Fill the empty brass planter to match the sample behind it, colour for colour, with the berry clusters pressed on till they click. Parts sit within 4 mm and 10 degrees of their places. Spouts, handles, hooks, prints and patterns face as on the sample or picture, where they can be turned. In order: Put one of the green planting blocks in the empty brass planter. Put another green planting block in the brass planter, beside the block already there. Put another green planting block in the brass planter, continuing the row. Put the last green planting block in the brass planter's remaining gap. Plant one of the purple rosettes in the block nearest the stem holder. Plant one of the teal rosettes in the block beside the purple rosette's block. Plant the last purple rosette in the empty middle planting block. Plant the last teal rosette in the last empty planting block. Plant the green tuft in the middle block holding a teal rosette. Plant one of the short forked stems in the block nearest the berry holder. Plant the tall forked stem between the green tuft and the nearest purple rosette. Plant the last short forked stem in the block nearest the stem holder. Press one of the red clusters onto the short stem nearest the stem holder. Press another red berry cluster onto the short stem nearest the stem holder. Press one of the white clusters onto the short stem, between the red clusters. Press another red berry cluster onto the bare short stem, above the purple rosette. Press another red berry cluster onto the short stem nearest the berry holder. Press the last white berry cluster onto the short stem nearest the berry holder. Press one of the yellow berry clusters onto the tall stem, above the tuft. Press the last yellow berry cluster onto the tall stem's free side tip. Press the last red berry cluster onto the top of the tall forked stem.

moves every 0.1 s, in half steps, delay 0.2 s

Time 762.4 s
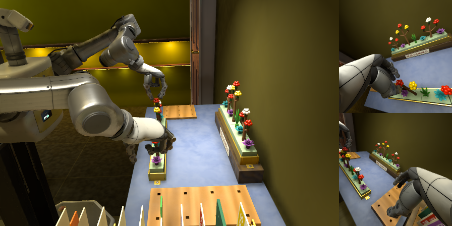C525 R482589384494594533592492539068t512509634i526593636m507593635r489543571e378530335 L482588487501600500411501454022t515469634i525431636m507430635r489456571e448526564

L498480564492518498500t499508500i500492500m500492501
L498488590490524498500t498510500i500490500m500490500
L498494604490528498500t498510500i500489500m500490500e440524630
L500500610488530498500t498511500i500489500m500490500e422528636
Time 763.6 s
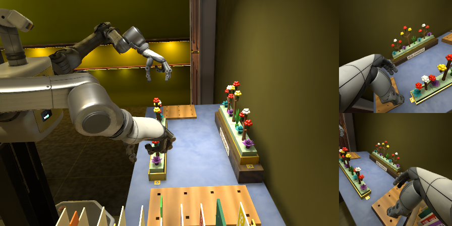C525 R482589385494594533592492539068t512509634i526593636m507593635r489543571e378530335 L483586540499598479400501506070t512492635i525407636m506406636r489456571e404538622

L500506606488532498500
L502508604490530498500
L502506596490526498500
L500504570492520498500
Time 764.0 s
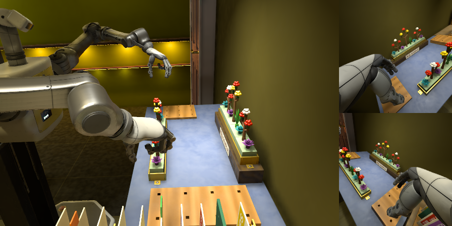C525 R481589385494594533592492539068t512509634i526593636m507593635r489543571e378530336 L483588562496596471404504528070t512492635i525407636m506406636r489456571e385538629

L498500542496514498500
L496498518
L496498506
hold
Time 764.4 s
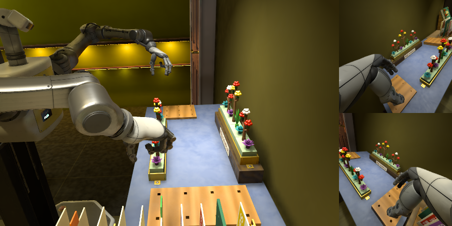C525 R482589385494594533592492539068t512509634i526593636m507593635r489543571e378530336 L483589576493594467409508540070t512492635i525407636m506406636r489456571e380538630

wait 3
L498500498
L498500496
hold
hold
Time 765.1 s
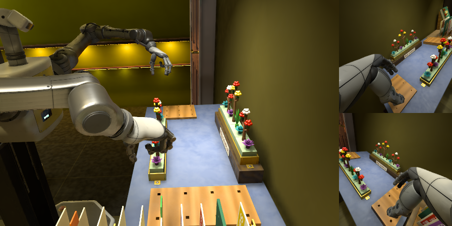C525 R482589385494594533592492539068t512509634i526593636m507593635r489543571e378530336 L483589576493594467409507540070t512492635i525407636m506406636r489456571e380538630

hold
hold
hold
hold
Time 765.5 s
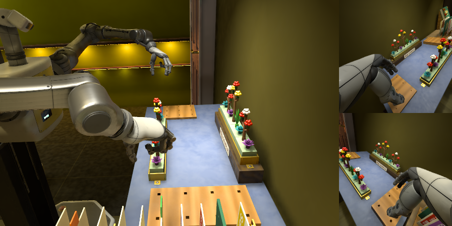C525 R482589385494594533592492539068t512509634i526593636m507593635r489543571e378530336 L483589575493594467409507540070t512492635i525407636m506406636r489456571e380538630

hold
hold
hold
hold
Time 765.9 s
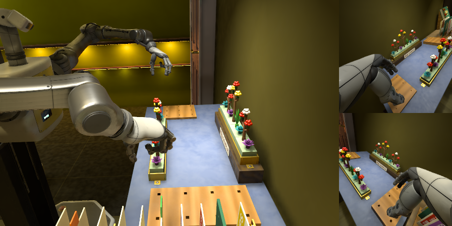C525 R482589385494594533592492539068t512509634i526593636m507593635r489543571e378530336 L483589575493594467409507540070t512492635i525407636m506406636r489456571e380538630

done
